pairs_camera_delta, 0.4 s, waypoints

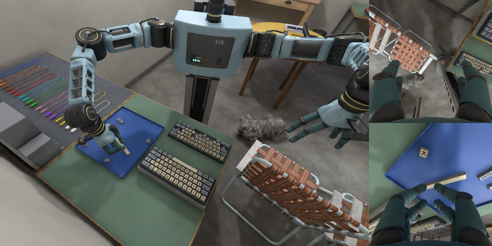R -281 97 700, 20 54 82, -38 -73 57, 13, tips 18 -15 131, 19 14 131, -19 15 131, -19 -15 131. L 391 43 500, -6 64 77, -99 -14 4, 112, tips 19 66 131, 19 -66 131, -19 -66 131, -19 66 131. Base. Camera 688, 6 -64 -77

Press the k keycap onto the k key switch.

R: position x=-43 y=+38 z=-12 rotation rx=-1.7 ry=+11.9 rz=+15.3 grip=+1 thumb thumb_x=+0 thumb_y=+0 thumb_z=+0 index index_x=+0 index_y=+1 index_z=+0 middle middle_x=+0 middle_y=+1 middle_z=+0 ring ring_x=+0 ring_y=+0 ring_z=+0 | L: position x=+0 y=+1 z=+0 rotation rx=+0.1 ry=+0.0 rz=+0.0 | base forward=+0 left=+0 turn_left=+0.0
